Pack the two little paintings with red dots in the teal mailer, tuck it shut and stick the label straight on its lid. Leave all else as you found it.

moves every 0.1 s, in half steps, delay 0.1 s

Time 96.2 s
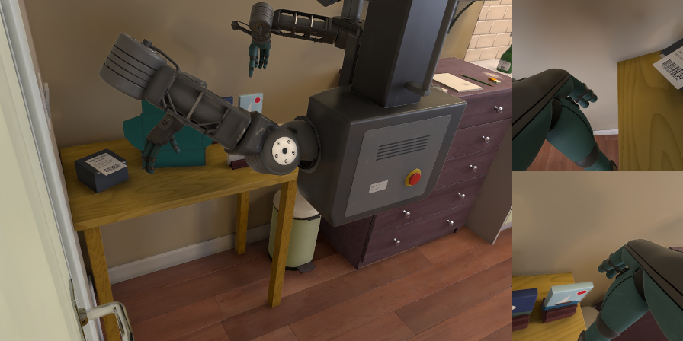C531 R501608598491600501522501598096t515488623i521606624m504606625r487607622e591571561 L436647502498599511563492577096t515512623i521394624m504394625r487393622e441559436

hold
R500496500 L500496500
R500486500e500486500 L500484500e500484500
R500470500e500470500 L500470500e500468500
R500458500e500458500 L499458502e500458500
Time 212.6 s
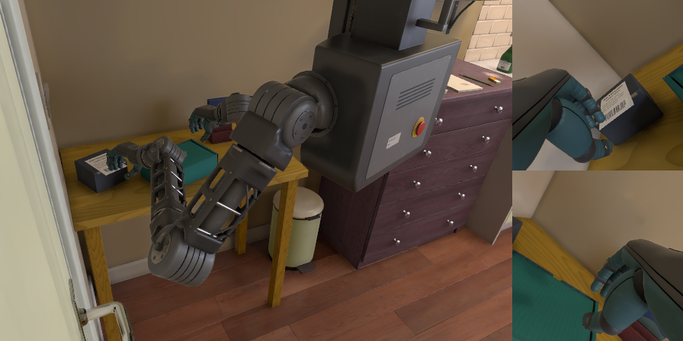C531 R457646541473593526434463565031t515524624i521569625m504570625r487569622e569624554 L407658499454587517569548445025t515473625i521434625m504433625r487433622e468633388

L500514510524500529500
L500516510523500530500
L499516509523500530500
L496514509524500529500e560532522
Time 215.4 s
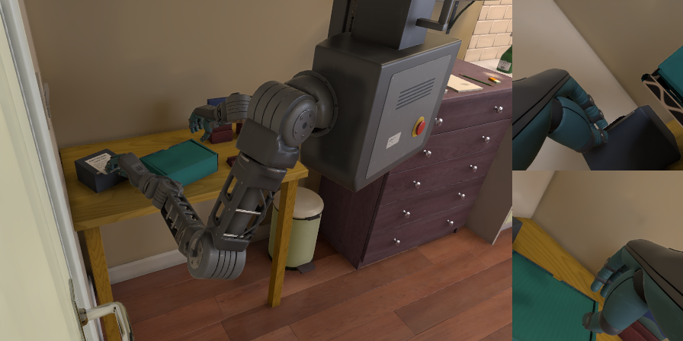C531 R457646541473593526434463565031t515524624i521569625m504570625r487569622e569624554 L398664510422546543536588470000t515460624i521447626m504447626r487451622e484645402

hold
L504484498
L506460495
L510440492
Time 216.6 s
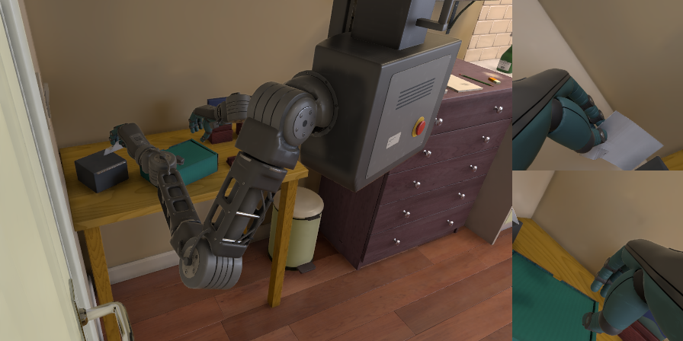C531 R457646541473593526434463565031t515524624i521569625m504570625r487569622e569624554 L405639512436550559533586462000t515458623i521447625m503448625r488453621e482642393

L521494522501538491500
L521494522500538490500
L520492521500538490500
L518492520500536493500
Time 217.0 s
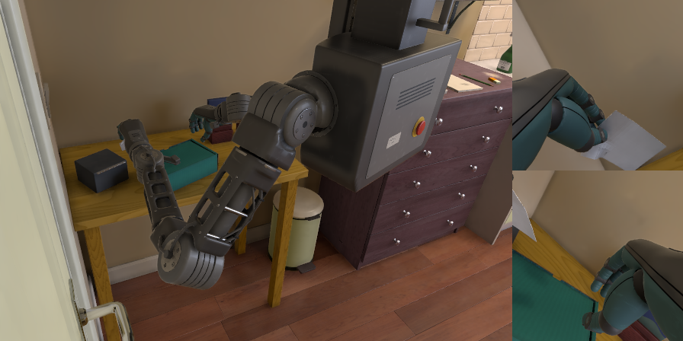C531 R457646541473593526434463565031t515524624i521569625m504570625r487569622e569624554 L410638518459554574527584453000t515458623i522447625m504448625r488453621e472636388

L521494522500536493500
L522494525500538490500
L520492524500538490500
L518496523500536493500e481496528
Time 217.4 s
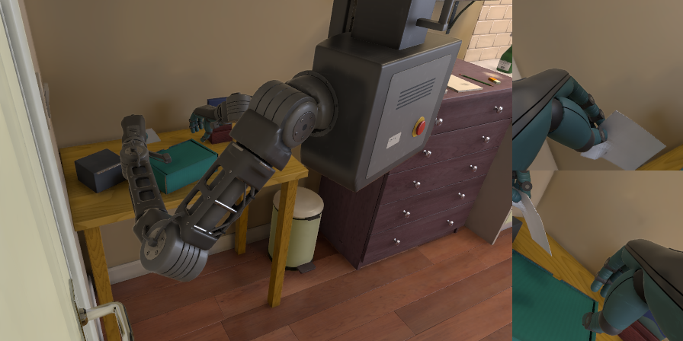C531 R457646541473593526434463565031t515524624i521569625m504570625r487569622e569624554 L416637523484556581518583447000t515458623i522447625m504448625r488453621e465631389

L521500522501536496500e488504535
L525502520504538498500e487506540
L524502519506538499500e486504541
L525506517506536502500e489504544
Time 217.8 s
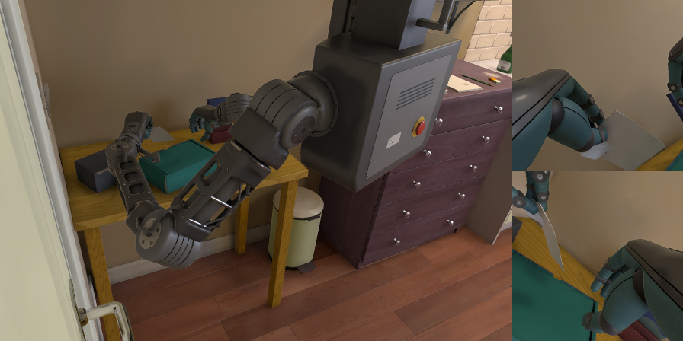C531 R457646541474593526434463565031t515524624i521569625m504570625r487569622e569624554 L422637528509555583505583445000t515458623i522447625m504448625r488453621e461631396

L527508514507536505500e491504548
L528512512508536506500
L529514511510534507500
L529516511511534508500
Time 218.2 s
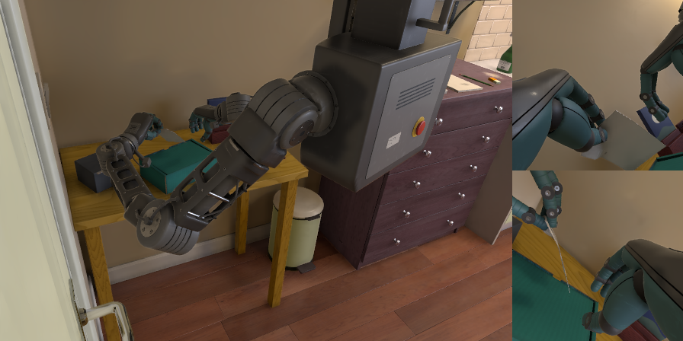C531 R457646541473593526434463565031t515524624i521569625m504570625r487569622e569624554 L428639530529551581488586450000t515458623i522447625m504448625r488453621e459631406

L529518511510536510500
L529518511510536510500
L528514509510532510500
L518508505505520506500
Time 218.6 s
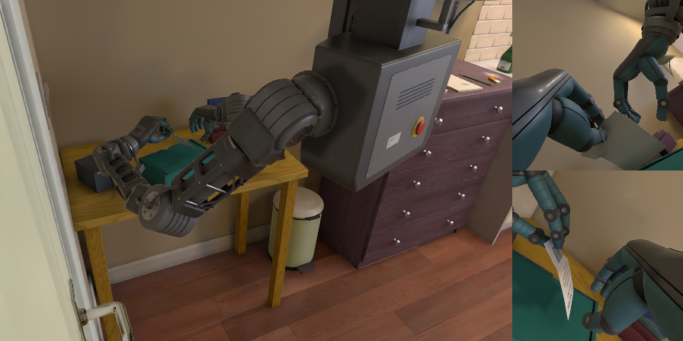C531 R457646541473593526434463565031t515524624i521569625m504570625r487569622e569624554 L435642532547547575471588463000t515458623i522447625m504448625r488453621e457631418

L506504502
hold
L500500500500500500500
L500500500502500501500
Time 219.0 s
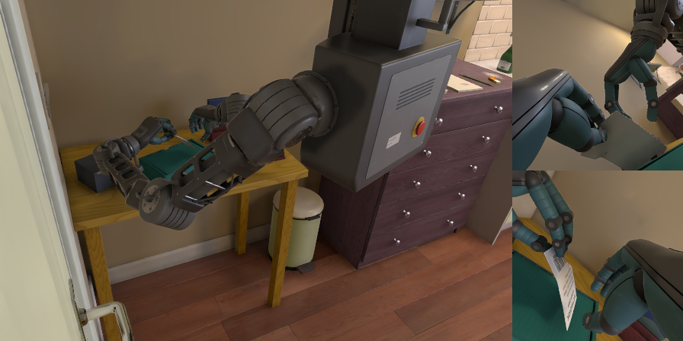C531 R457646541473593526434463565031t515524624i521569625m504570625r487569622e569624554 L437643533550547573467588466000t515458623i522447625m504448625r488453621e456630423

R498500499 L500504500507498507500t502491497i499509497m500506497
R497502498 L502510501512496511500
L503514499509498508500
L503518499
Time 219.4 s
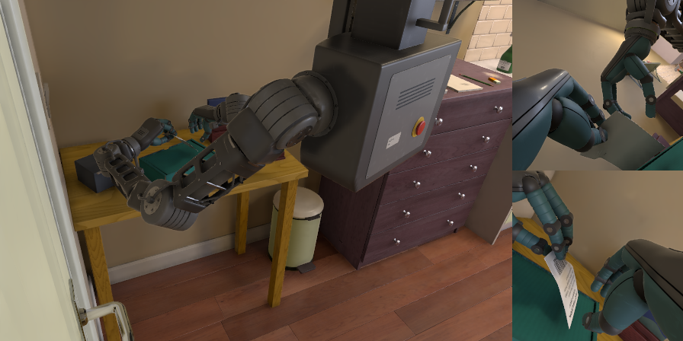C531 R457646540474593526434463565031t515524624i521569625m504570625r487569622e569624553 L437644533546545576463588471000t515458624i522447625m504448625r488453621e457630423

L500518500
R496502502 L498518499
R482512512 L491524492498500503500
R465522522e481492496 L486534485495500507500
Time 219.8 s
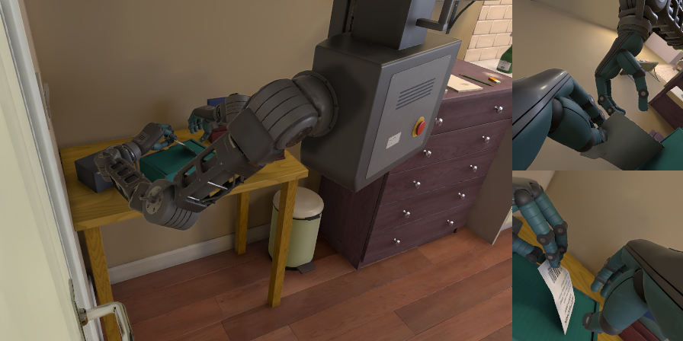C531 R456647541474593526434463565031t515524624i521569625m504570625r487569622e568624553 L437648533546545577462588471000t515458624i522448625m504448625r488453621e458631424

R460526523e477492494 L484538484494502505500
R464526521e480494491 L486540488494502505500
R471526517 L491538492494500505500
R476524513 L496536495497500505500
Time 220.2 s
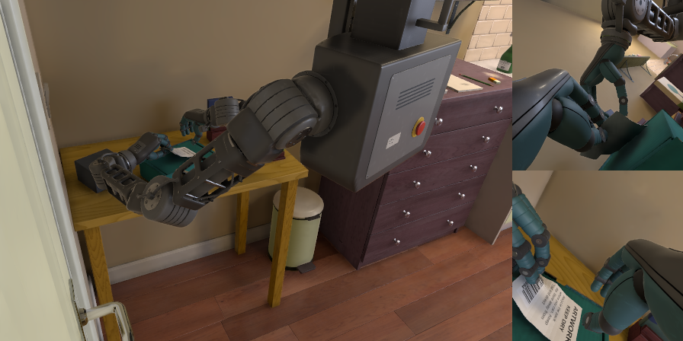C531 R448652546474593526434463565031t515524624i521569625m504570625r487569622e564622552 L434657530545550574458585468000t515458624i522448625m504448625r488453621e457630426

R488516506 L498522499498502503500
R496504502
hold
L501502498
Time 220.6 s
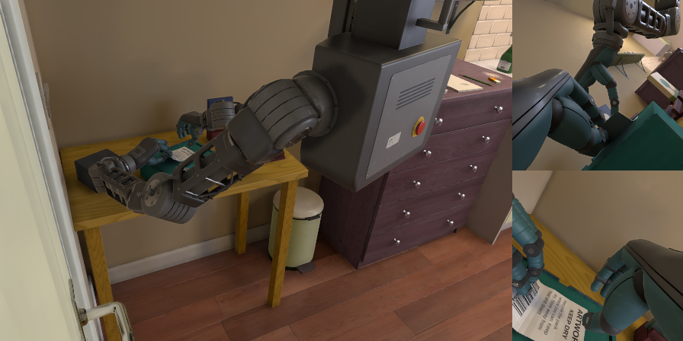C531 R446655547474593526434463565031t515524624i521569625m504570625r487569622e562622550 L433661529544552573456584467000t515459624i522447625m504448625r488453621e456629428

R498502499
R493516500
R490530500 Lt500491497i498509496r500502499
R493532500
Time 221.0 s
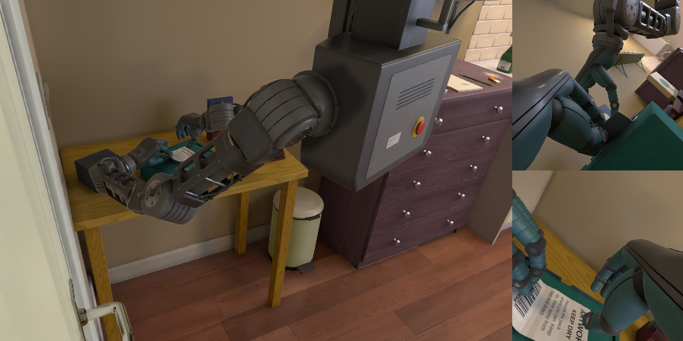C531 R445657547473593526434463565031t515524624i521569625m504570625r487569622e562623550 L433661529544552573456584467000t515459624i522447625m504449625r488453621e457629427

R497526501
R500514500
R502506501500502500500
R501488498
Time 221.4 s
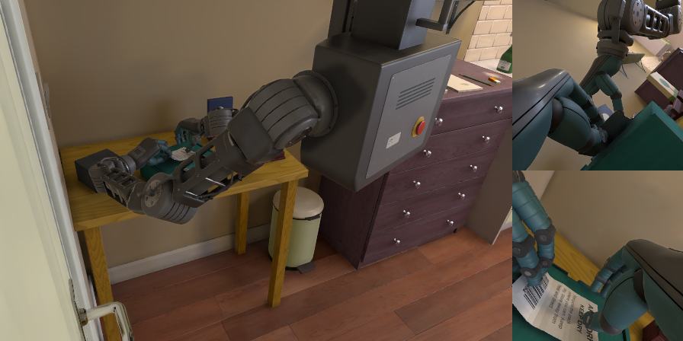C531 R444661547473593526434463565029t515526624i521569625m504570625r487569622e562624548 L433661529544552573456584467000t515459624i520447625m504449625r487453621e456629427

R496474495
R475478476e474488489
R460496460e458488473
R472522466 L498498499
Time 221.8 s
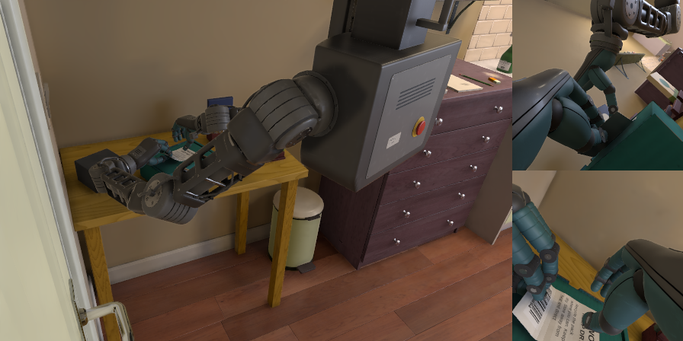C531 R441657544473593526434463565030t515524624i521569625m504570625r487569622e559623547 L434661529544552573456584467000t515459624i520448625m504449625r487454621e456629427

R494542484 L500496500t501493497i500506497m501503498
R505534496 Lt500498499i500502499m500501499
Lt500501500i500498500m500499500r500499500
Lt500502500i500496501m499496501r500498500
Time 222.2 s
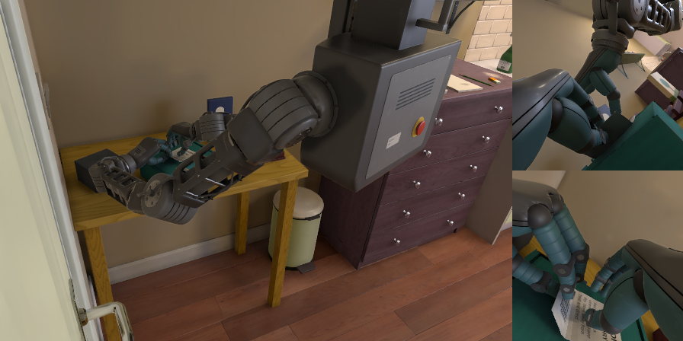C531 R438661540473593526434463565025t514529623i521569625m504570625r487569622e555623543 L433660529544552573456584467000t515461624i520448625m504449624r487452622e456629427

Rt501493502 Lt500504500i500494501m500494501r500497499
Rt501492502 Lt500507500i500493500m500491500r500490500
Rt502491502 Lt500508500i501494500r501492500
Rt502490502 Lt500508500m500495500r500491501
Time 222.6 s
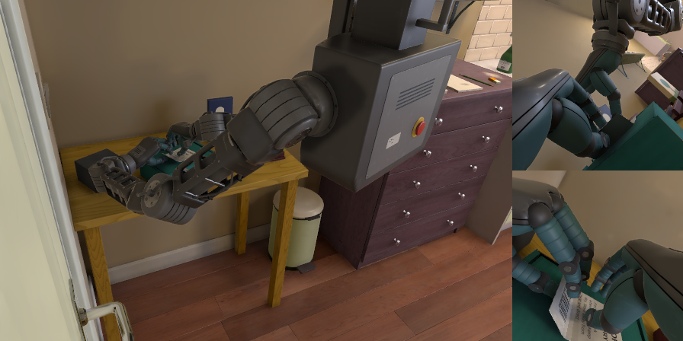C531 R438661540473593526434463565025t514529623i521569625m504570625r487569622e555623543 L433660529544552573456584467009t515466624i520441625m504442625r487446621e456629427

Rt502489502 L500500500r500494500
Rt502488503 L498498499t499504500
L496498495r500498500
Rt502487503 L495496494
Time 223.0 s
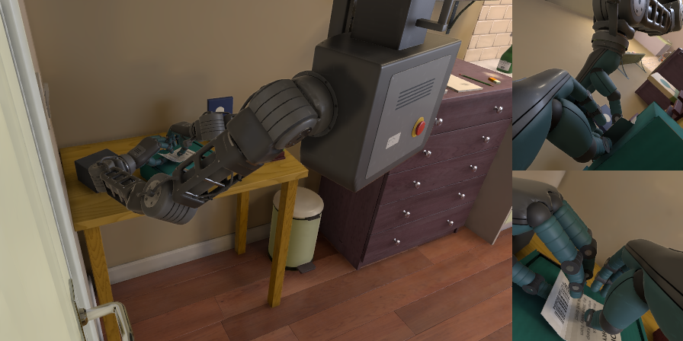C531 R438661540473593526434463565026t515528624i521569625m504570625r487569622e555623543 L433660529544552573456584467017t516471624i521439625m504439625r487438621e456629427

Rt502487502 L493496493t498501501
Rt502486502 L491498492t498500501
L491498489t497499500
Rt501485502 L491496489t497499500
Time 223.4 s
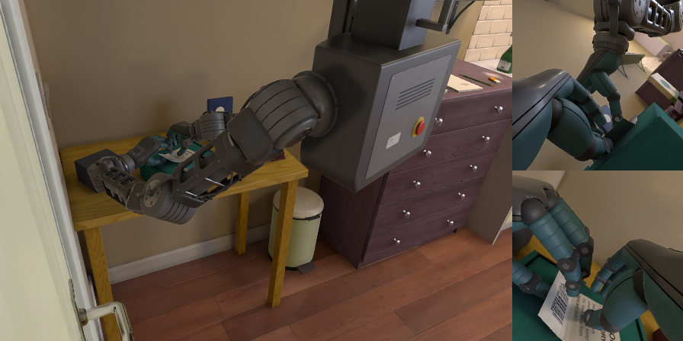C531 R438661540473593526434463565027t515528624i521569625m504570625r487569622e555623543 L433660529545552573456584467018t516471625i521438625m504439625r487438621e456629427

Rt501485501 L489496488t497498499
Rt500484501 L486496485
Rt500484501 L484494481t497497499
Rt500484502 L483492476t498497499
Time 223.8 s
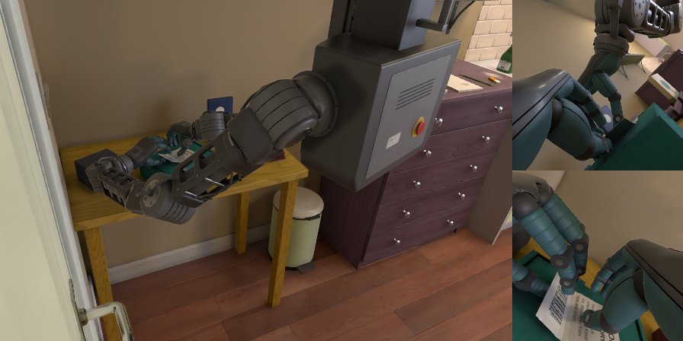C531 R438661540473593526434463565028t516526624i521569625m504570625r487569622e555623543 L431659527544552573456584467017t514470624i521438625m504439625r487438621e456629426

Rt500484502 L492498480t501498500
Rt502484502 L498500489
hold
Rt502483501
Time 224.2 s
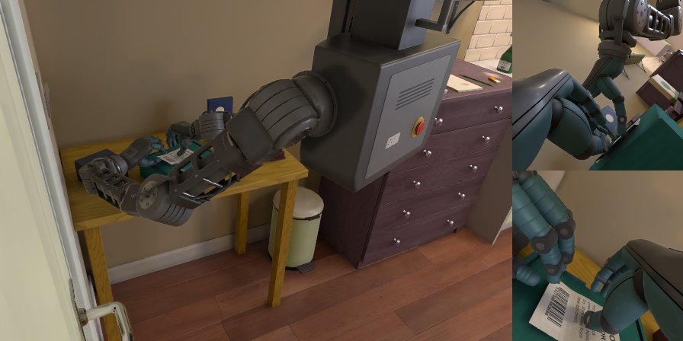C531 R438661540473593526434463565028t515526624i521569625m504570625r487569622e555623543 L429658524544552573456584467014t514468624i521438625m504439625r487438621e455628424

hold
Rt502483501
hold
Rt501483502 L504502498
L505502496
